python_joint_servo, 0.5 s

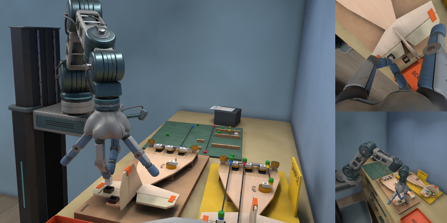R joints 62 -16 33 89 -1 58 38, 448 -453 907, 1 1 -100, 13 -99 -1, 1, tips 0 -11 157, 120 0 142, 0 9 158, -119 0 143. Torso joints 576. Base. Camera 848 -1126 1254, -34 91 -24, 93 35 4
arm.servo_j([1.078, -0.287, 0.576, 1.545, -0.023, 1.020, 0.666])
arm.gripper.move(0.001)
arm.move_thumb(0.000, -0.011, 0.157)
arm.move_index(0.120, 0.000, 0.142)
arm.move_middle(0.000, 0.009, 0.158)
arm.move_ring(-0.119, 0.000, 0.143)
torso.move(0.576)
base.move(0.000, 0.000, 0.000)

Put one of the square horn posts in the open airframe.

arm.servo_j([1.042, -0.300, 0.618, 1.509, 0.085, 1.039, 0.650])
arm.gripper.move(0.000)
arm.move_thumb(0.000, -0.010, 0.157)
arm.move_middle(0.000, 0.006, 0.156)
arm.move_ring(-0.120, 0.000, 0.143)
base.move(0.000, 0.000, 0.001)
